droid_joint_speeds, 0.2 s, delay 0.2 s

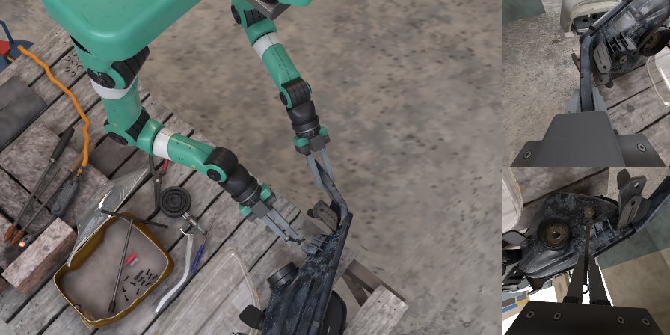R joints -19 -12 109 -15 -43 45, 397 -111 1028, 83 9 -56, 15 91 38, 8. L joints -18 -15 97 2 -33 -1, 348 81 947, 72 -26 -65, -31 -95 3, 22. Torso joints 474. Base. Camera 650 -521 2559, -26 28 -92, 72 70 1

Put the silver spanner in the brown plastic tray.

[0.62, -0.41, 0.15, 1.12, 0.30, -0.59, 1.00, 0.02, 0.00, 0.00, 0.02, 0.00, -0.03, 0.38, 0.000, 0.000, 0.000, 0.00]
